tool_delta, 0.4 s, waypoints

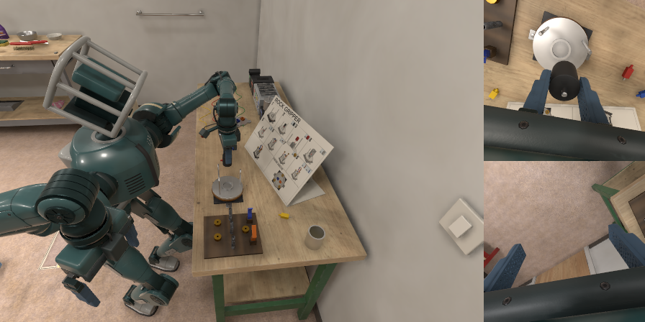R -230 488 237, 0 100 0, 29 0 96, 110. L -37 632 742, -1 100 0, -24 0 97, 35. Base. Camera 820, 2 66 75, 100 -3 0

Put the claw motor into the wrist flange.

R500500500 L501491542500500500490
